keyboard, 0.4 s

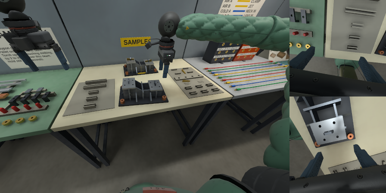R 101 256 492, 1 100 0, -11 0 99, 77. L -386 176 374, 0 100 0, 99 0 11, 110. Camera 389, 0 67 74, 100 0 0

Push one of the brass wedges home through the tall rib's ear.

R> d76 f25 w43 x31 L> d1
